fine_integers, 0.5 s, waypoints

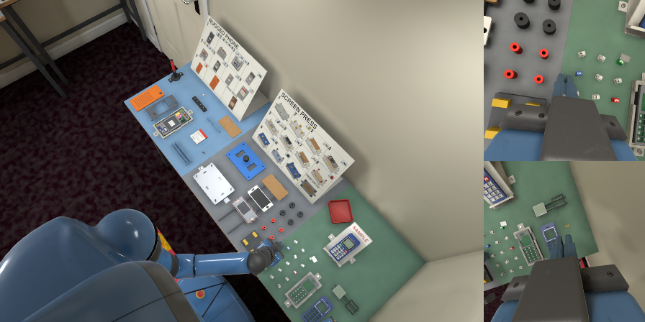R 443 -291 149, 42 -9 -91, -20 -98 0, 6. L 494 41 18, 60 1 -80, 2 -100 0, 5. Base. Camera 233 -38 1407, 25 31 -92, 79 -62 0
44253,-29112,14889,30084,-2980,6712,600,49356,4097,1801,-29799,-276,-9877,453,0,0,0

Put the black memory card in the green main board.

44264,-29103,14898,30087,-2982,6711,800,36603,4138,1533,-29833,-41,-9736,724,23,-1,-1
